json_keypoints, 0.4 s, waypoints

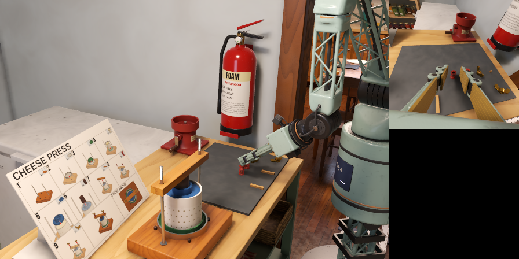R 555 64 960, 46 -63 -63, -81 -59 0, 39. Base. Camera 938 1283 1582, -14 -92 -38, -99 15 1
{"arm": {"points": [499.1, 139.4, 1035.0, 578.4, 81.8, 959.7, 530.7, 46.8, 959.5]}, "base": [0.0, 0.0, 0.000]}

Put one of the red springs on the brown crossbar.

{"arm": {"points": [511.9, 122.9, 996.0, 591.0, 65.2, 920.6, 543.3, 30.2, 920.4]}, "base": [0.0, 0.1, 0.000]}
